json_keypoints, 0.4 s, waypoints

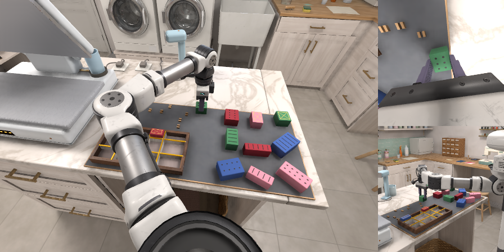R 835 45 927, 1 0 -100, 100 7 1, 42. Base. Head 9 49. Camera 247 12 1451, 65 10 -75, 15 -99 0
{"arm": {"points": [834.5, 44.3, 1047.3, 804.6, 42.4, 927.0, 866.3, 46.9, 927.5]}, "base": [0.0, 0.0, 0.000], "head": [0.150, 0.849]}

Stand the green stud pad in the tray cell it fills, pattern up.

{"arm": {"points": [835.1, 45.1, 1077.3, 809.5, 42.4, 957.2, 861.4, 46.8, 957.4]}, "base": [-0.2, -0.2, 0.000], "head": [0.147, 0.849]}
